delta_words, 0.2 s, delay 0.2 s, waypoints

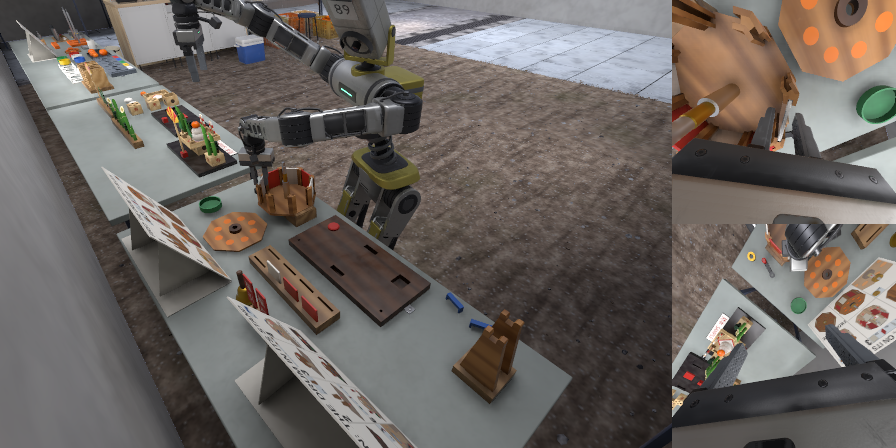R -421 329 1149, 0 100 0, 9 0 -100, 110. L -276 687 1090, 0 100 1, -100 0 9, 26. Base. Camera 800, -1 63 78, 100 1 0

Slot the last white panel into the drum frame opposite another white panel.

R down 1 tipaway 0 L right 10 up 50 near 43 ccw 6 open 3 B500500500
